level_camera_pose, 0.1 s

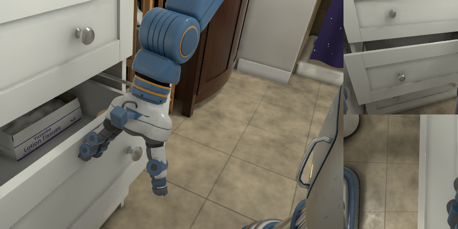R -45 351 376, -26 90 -35, -88 -7 48, 113, tips 0 -72 116, 15 64 120, -16 64 120. L -32 240 -48, -73 7 68, 68 -3 73, 115, tips 0 72 116, 15 -71 117, -15 -71 117. Camera 536, 5 55 83, 100 -10 0
R489588344474590465412493548113t500500500i500500500m500500500 L492560238427507568568497573115t500500500i500500500m500500500

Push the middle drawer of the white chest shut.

R482589347469590469414488550115i500508496m500509496
